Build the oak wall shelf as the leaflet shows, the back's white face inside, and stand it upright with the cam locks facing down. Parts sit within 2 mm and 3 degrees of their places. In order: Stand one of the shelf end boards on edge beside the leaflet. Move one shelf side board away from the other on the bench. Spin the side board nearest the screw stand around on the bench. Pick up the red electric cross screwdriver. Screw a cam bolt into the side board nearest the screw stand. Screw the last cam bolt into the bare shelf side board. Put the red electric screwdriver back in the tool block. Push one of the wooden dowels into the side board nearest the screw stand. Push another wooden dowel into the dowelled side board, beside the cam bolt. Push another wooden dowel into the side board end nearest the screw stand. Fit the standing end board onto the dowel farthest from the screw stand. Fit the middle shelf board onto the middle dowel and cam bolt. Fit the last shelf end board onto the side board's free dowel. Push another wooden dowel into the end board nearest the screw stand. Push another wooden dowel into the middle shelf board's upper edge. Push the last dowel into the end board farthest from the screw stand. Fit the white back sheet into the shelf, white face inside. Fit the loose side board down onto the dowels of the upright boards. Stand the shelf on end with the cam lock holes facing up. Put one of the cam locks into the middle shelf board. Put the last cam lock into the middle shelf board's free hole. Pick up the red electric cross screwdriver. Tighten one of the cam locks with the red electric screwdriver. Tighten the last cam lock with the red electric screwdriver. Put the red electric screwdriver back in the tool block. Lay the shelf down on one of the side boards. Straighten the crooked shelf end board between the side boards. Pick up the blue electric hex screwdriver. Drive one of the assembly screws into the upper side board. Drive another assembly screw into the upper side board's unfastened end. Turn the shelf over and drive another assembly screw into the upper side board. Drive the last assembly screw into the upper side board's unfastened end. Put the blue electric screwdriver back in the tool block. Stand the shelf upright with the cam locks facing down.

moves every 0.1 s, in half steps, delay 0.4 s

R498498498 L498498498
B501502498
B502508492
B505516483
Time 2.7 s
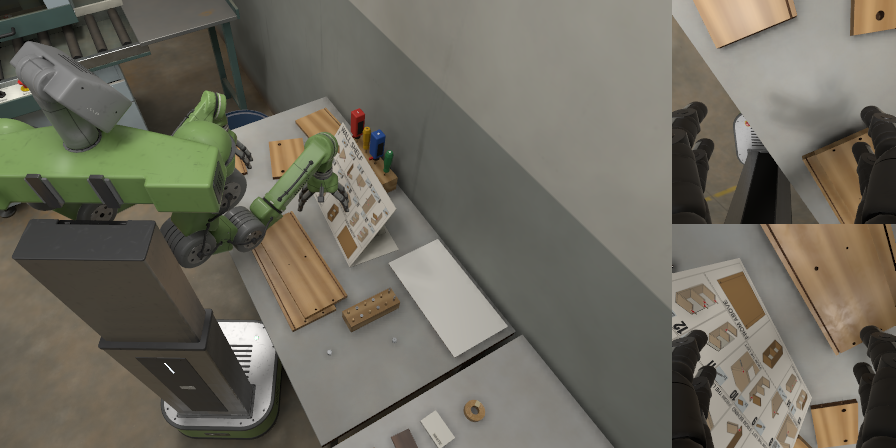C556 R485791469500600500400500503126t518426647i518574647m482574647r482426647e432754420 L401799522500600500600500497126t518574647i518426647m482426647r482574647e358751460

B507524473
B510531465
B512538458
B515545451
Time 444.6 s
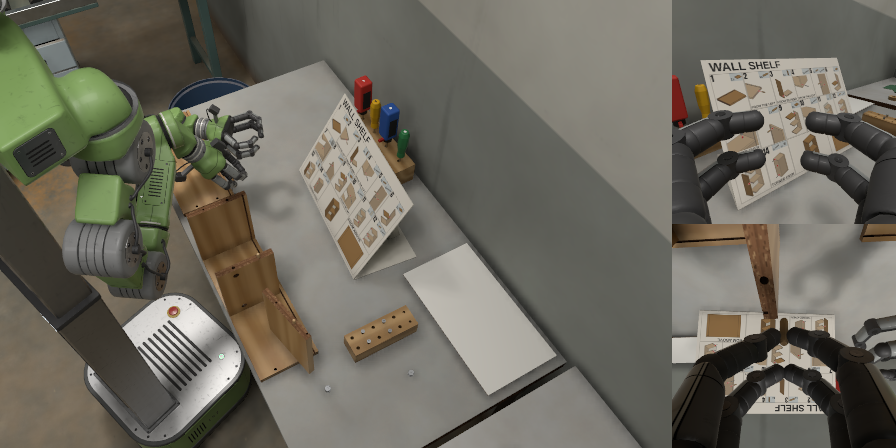C556 R433782479545586522455501589004t518491647i518510647m482506646r482493646e396753393 L445795524598500479479501402031t518523631i518477630m482477631r482522630e332761491

hold
hold
hold
R500500500
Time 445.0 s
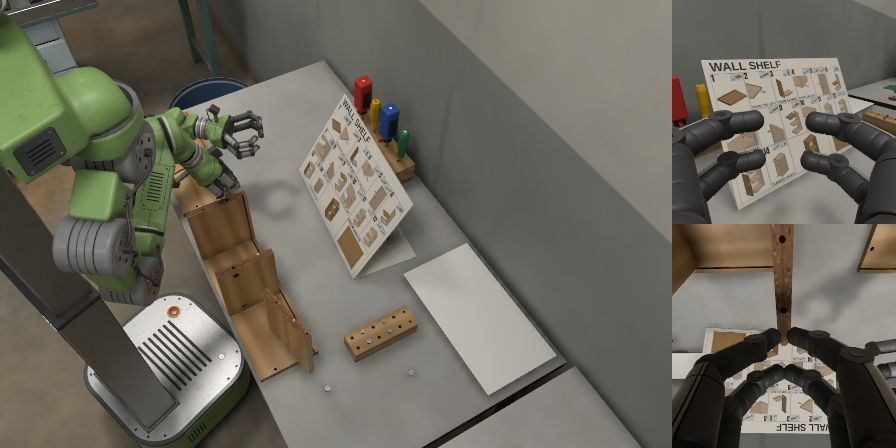C556 R429783473537591520453501588004t518491647i518510647m482506646r482493646e395751389 L445795524598500479479500402031t518523631i518477630m482477631r482522630e332761491

R500502500
hold
hold
hold
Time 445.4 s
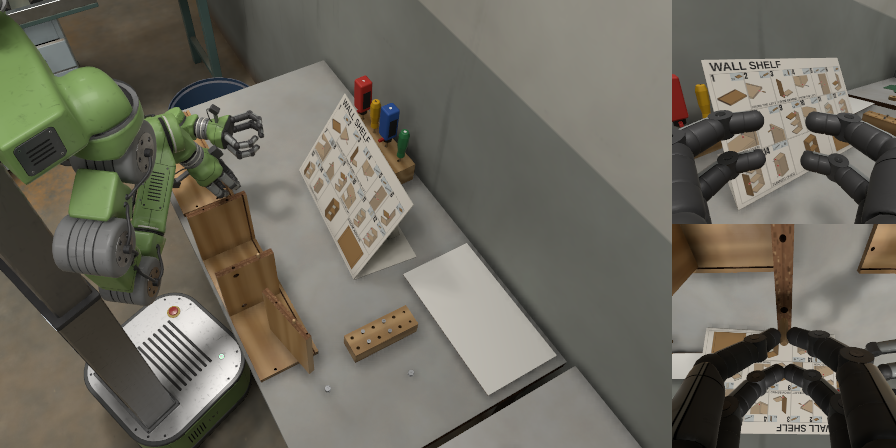C556 R429783474537591519453501588004t518491647i518510647m482506646r482493646e394751389 L445795525598500479479500402031t518523631i518477630m482477631r482522630e332761491

R498504500
R498508500e500508500
R498510498e500514500 Le498502498
R498510498500502500500e500514500 Le500498500
R498510498
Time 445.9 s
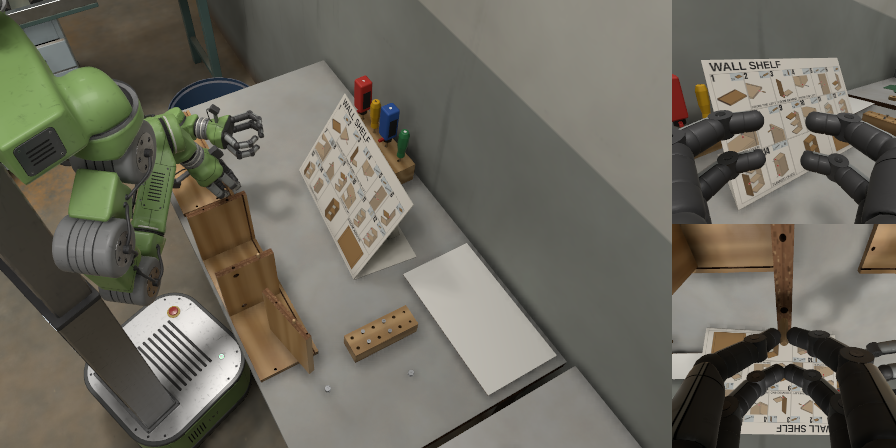C556 R429784474537591519453501588004t518491647i518510647m482506646r482493646e394751390 L445795525598500479479500402031t518523631i518477630m482477631r482522630e332761491

R498510500
R498510500
R498508500
hold
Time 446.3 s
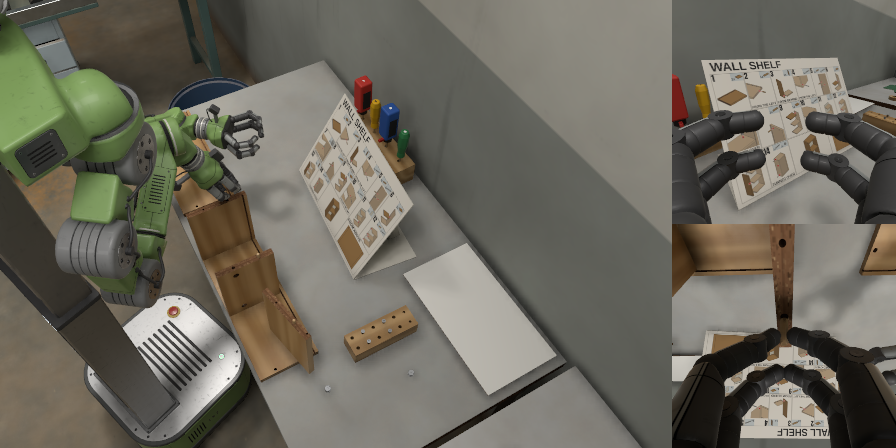C556 R429786474537591519453501589004t518491647i518510647m482506646r482493646e394753389 L445795525598500479479500402031t518523631i518477630m482477631r482522630e332761491

hold
hold
R500500500t500502499i500496499m500498499r500502499
R500498500t501500500i500499500m500499500r500501500
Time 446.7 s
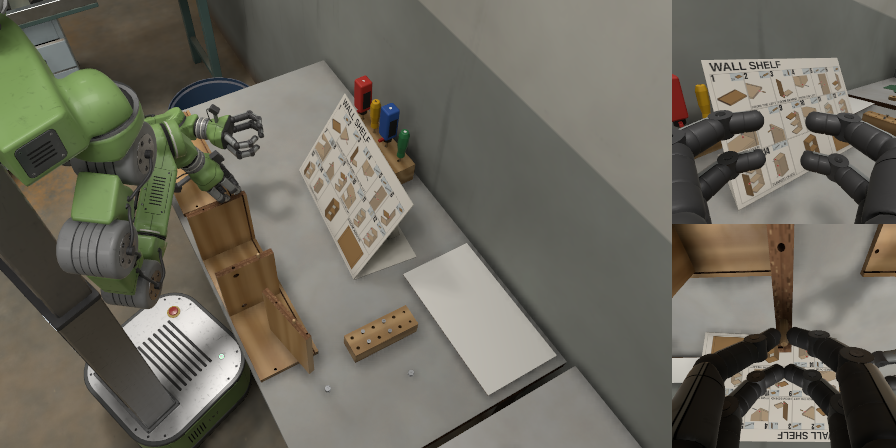C556 R429788474538591519454501589004t518491647i518510647m482506646r482493646e395754389 L445795524598500479479500402031t518523631i518477630m482477631r482522630e332761491

Rt500499500i500501500m500501500r500499500
Rt500498500i500502500m500502500r500498500
R498500498498500506500t500498500i500502500m500503500r500497500
R496500498496500510500t500497500i500503500m500503500r500497500
R496502498494500512500t500493499i500508499m500509500r500491500
R496502498492500514500t500488499i500512499m500514500r500486500
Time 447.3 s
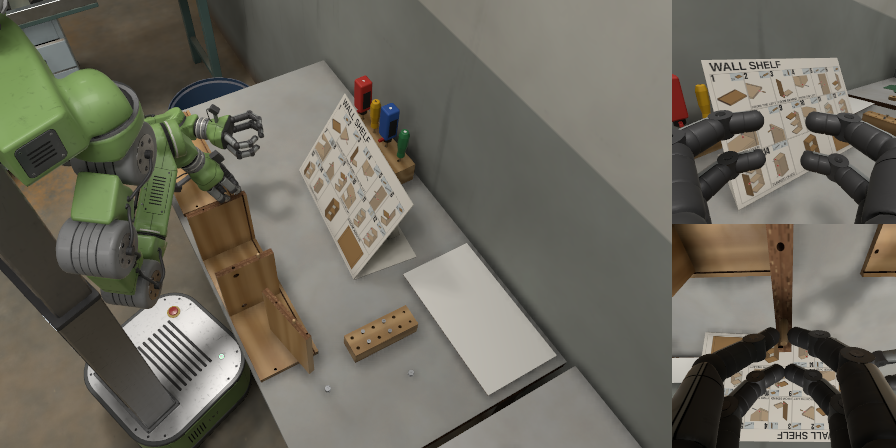C556 R429788474537591519453501589006t518489647i518511647m482507646r482492646e395754389 L445795525598500479479500402031t518523631i518477630m482477631r482522630e332761491

R498500498492500514500m500513501r500487501
R498500498494500514500t500494500r500491500
R496502498494500514500m500504500r500496500
R496502498492500512500m500502500
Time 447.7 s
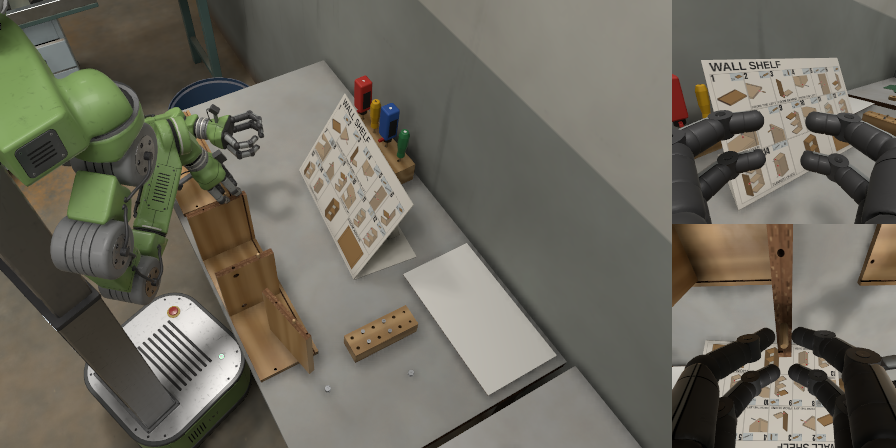C556 R429788473531594516453500588017t518483647i518516647m482513646r482486646e393753392 L445795525598500479479500402031t518523631i518477630m482477631r482522630e332761491

R496500498492500512500
R498500498494500514500
R498500500494500514500
R496500500494500514500
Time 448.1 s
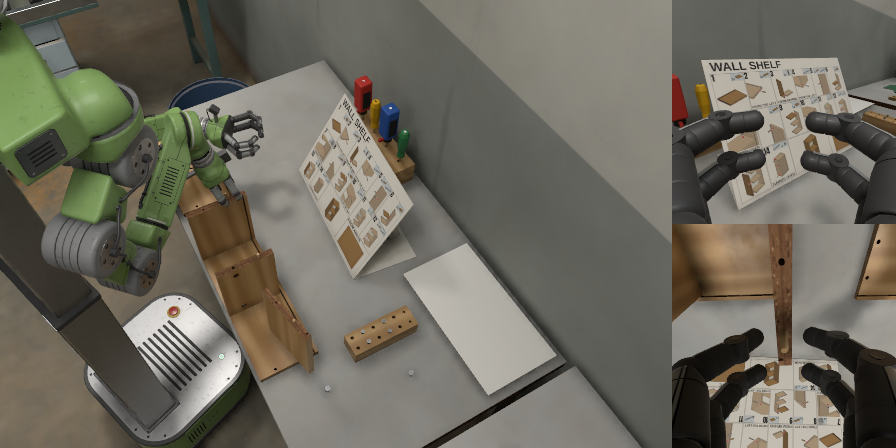C556 R428789473520597511453500588033t518475647i518525646m482524647r482475646e392752396 L445795525598500479479500402031t518523631i518477630m482477631r482522630e332761491

R496502498494500512500
R498504496494500512500
R496508498494500512500
R496518498494500510500
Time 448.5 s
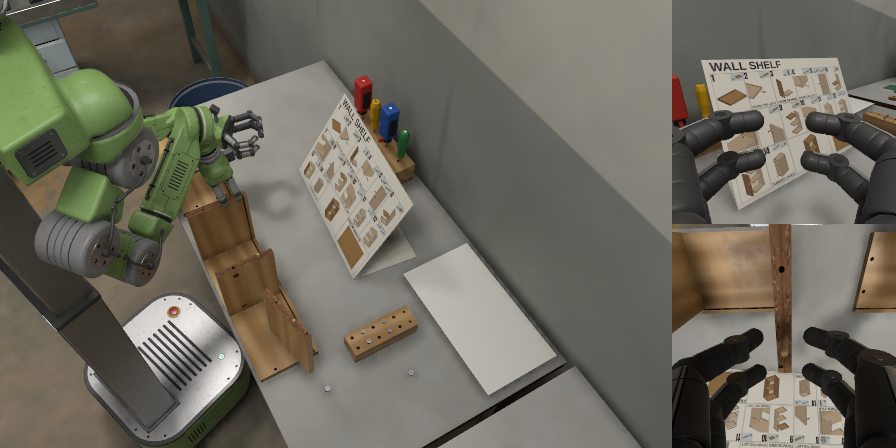C556 R427789473511599505453500588034t518475647i518525646m482524647r482475646e392750401 L445795525598500479479500402031t518523631i518477630m482477631r482522630e332761491

R498540498
R500558498
R500566500
R498566500
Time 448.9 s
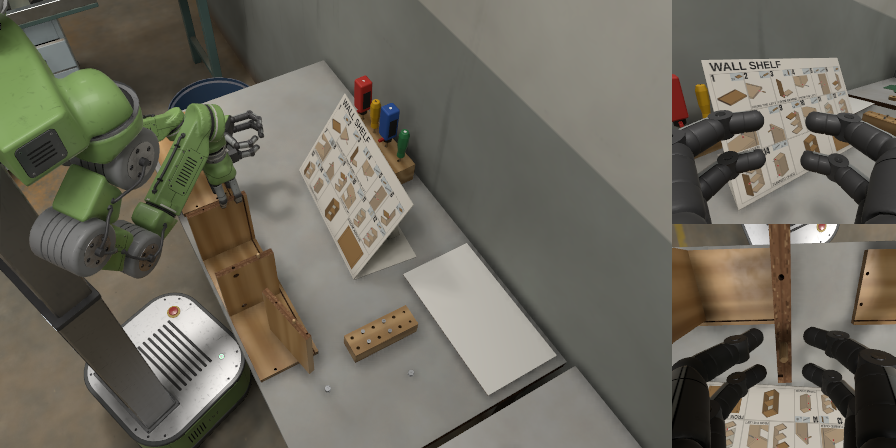C556 R426791472501600501453500588034t518475647i518525646m482524647r482475646e392748405 L445795525598500479479500402031t518523631i518477630m482477631r482522630e332761491

R498562498
R498554498
R500538498
R498526498
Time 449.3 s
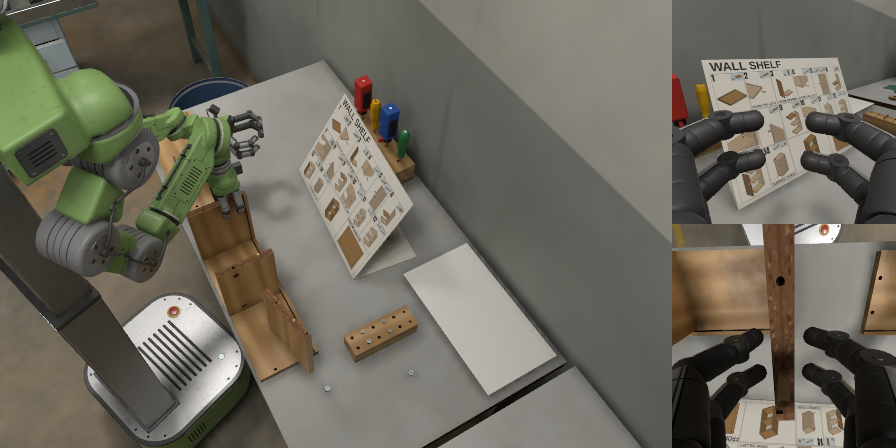C556 R426803472500600500453500588034t518475647i518525646m482524647r482475646e392752405 L445795525598500479479500402031t518523631i518477630m482477631r482522630e332761491

R498524498
R498528496
R498532496
R498538496
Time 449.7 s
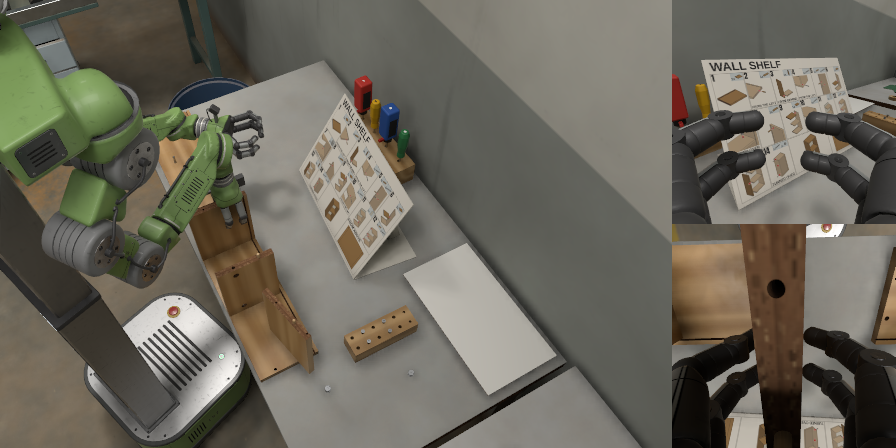C556 R427813472500600500453500588034t518475647i518525646m482524647r482475646e391756404 L445795525598500479479500402031t518523631i518477630m482477631r482522630e332761491

R498542494
R498544494
R498542492
hold
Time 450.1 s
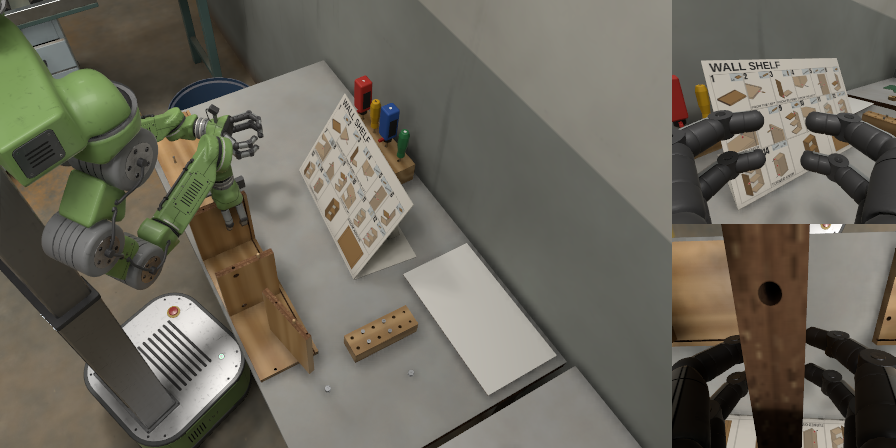C556 R426816473501600501453499588034t518475647i518525646m482524647r482475646e391757404 L445795524598500479479501402031t518523631i518477630m482477631r482522630e332761491

hold
R496516492 L504500512508506506500
R496492492 L502500520514514514500
R500464496 L498496526520518518500
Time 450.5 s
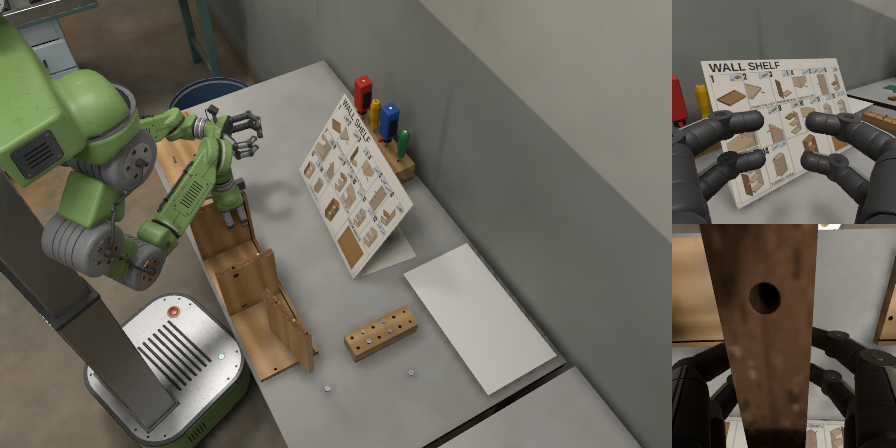C556 R427817473502600502453499588034t518475647i518525646m482524647r482475646e391758404 L444795524598500479479501402031t518523631i518477630m482477631r482522630e333761491

R500432500 L494492526522518518500
R496408498 L490490524520514516500
R496398496 L490488522516512514500
R498402500 L490480530520514514500
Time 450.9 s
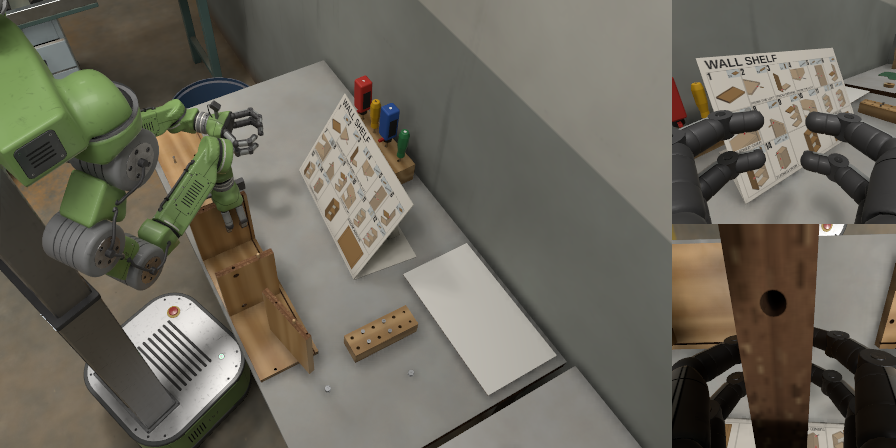C556 R426816472500600500453500588034t518475647i518525646m482524647r482475646e391757404 L444795527596508473473506404031t518523631i518477630m482477631r482522630e334760493

R502416506498502498500t500503500i500498500m500498500r500502500e512468520 L492474542524518518500
R514440526494506492500t500504499i500494499m500494499r500506499e522484538 L493468554528518520500e518480528
R526462548492510484500t500514495i500480493m500480493r500520493e533490558 L491466556528516520500
R535470558490514480500t500503499i500496499m500496499r500504499 L490470548522512516500
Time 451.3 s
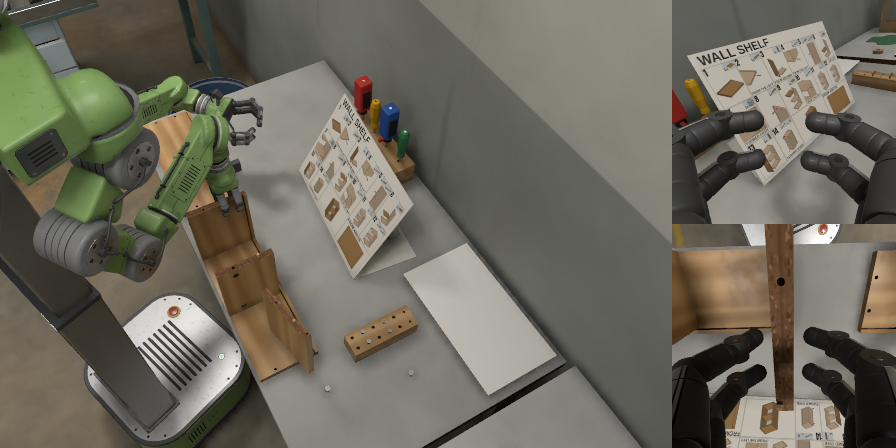C556 R426796472501600501453500588034t518475647i518525646m482524647r482475646e392751404 L443794532591523465461515409031t518523631i518477630m482477631r482522630e337757498

R537470560492516480500t500497502i500505502m500505502r500495502 L492470538516510512500
R532478550496514484500t500493503 L490466540518508512500
R528482540500512488500 L488456548522510514500
R536486550504514486500 L490456548520510514500
